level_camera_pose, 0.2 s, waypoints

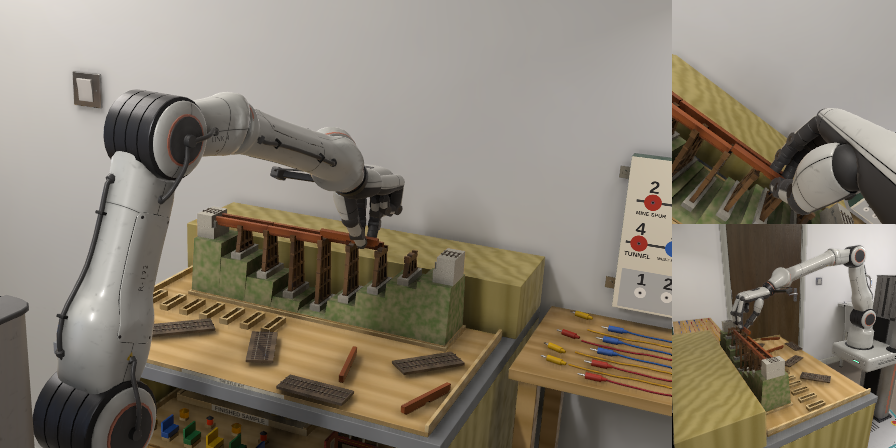R 70 545 1656, 14 94 32, 36 -35 87, 2, tips 22 54 176, 34 79 178, 9 78 178, -14 61 79, -31 59 72. Base. Camera 1597, 1 30 95, 100 -3 0
R518636664514594532536465587002t500500500i500500500m500500500r500500500l500500500 B500500500

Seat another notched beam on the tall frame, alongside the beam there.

R518637665514593534536464586000t502519493i498491496m499491496l501500500
